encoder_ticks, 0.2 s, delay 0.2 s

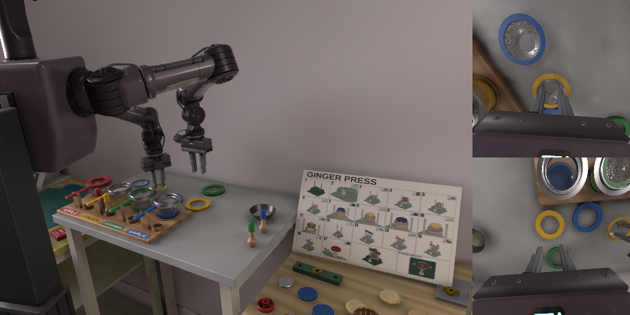R joints 105 52 -124 102 -66 4 -25, 467 -282 139, -1 1 -100, 30 95 0, 31. L joints 81 -17 -124 41 -62 17 17, 533 -74 40, 0 0 -100, 68 -74 0, 22. Torso joints 916. Base. Camera -748 -776 636, 91 26 -33, 25 -97 -7
3237,2644,636,3212,1296,2095,1769,31,2970,1855,636,2510,1346,2245,2242,22,916,0,0,2048

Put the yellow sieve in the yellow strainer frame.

3237,2644,636,3212,1296,2095,1769,31,2957,1846,627,2487,1350,2249,2240,40,916,0,0,2048
